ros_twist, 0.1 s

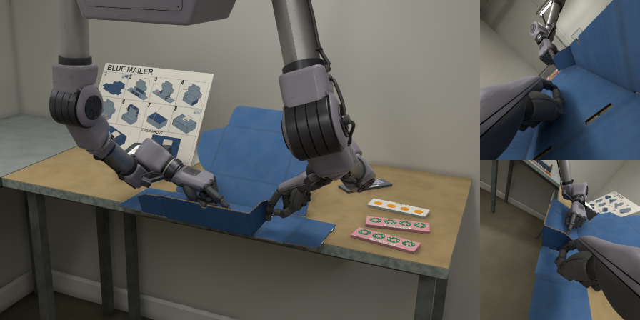R 210 -206 836, 1 -1 -100, 29 96 0, 0, tips 33 79 94, 26 109 122, 5 40 64, -11 37 58, -27 36 54. L 269 39 785, 11 -41 -91, 0 91 -41, 0, tips 33 -79 92, 26 -110 121, 5 -41 64, -11 -37 59, -27 -36 55. Base. Camera -983 -657 1415, 85 42 -32, 44 -90 1

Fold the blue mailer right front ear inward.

right_twist: {linear: {x: 0.011, y: 0.121, z: 0.006}, angular: {x: 0.01, y: -0.06, z: 0.40}}
right_gripper: {position: 0.000}
right_thumb: {thumb_x: 0.000, thumb_y: 0.000, thumb_z: 0.000}
right_index: {index_x: 0.000, index_y: 0.000, index_z: 0.000}
right_middle: {middle_x: 0.000, middle_y: 0.000, middle_z: 0.000}
right_ring: {ring_x: 0.000, ring_y: 0.000, ring_z: 0.000}
right_little: {little_x: 0.000, little_y: 0.000, little_z: 0.000}
left_twist: {linear: {x: 0.000, y: 0.000, z: 0.000}, angular: {x: 0.00, y: 0.00, z: 0.00}}
left_gripper: {position: 0.000}
left_thumb: {thumb_x: 0.000, thumb_y: 0.000, thumb_z: 0.000}
left_index: {index_x: 0.000, index_y: 0.000, index_z: 0.000}
left_middle: {middle_x: 0.000, middle_y: 0.000, middle_z: 0.000}
left_ring: {ring_x: 0.000, ring_y: 0.000, ring_z: 0.000}
left_little: {little_x: 0.000, little_y: 0.000, little_z: 0.000}
cmd_vel: {linear: {x: 0.000, y: 0.000}, angular: {z: 0.00}}
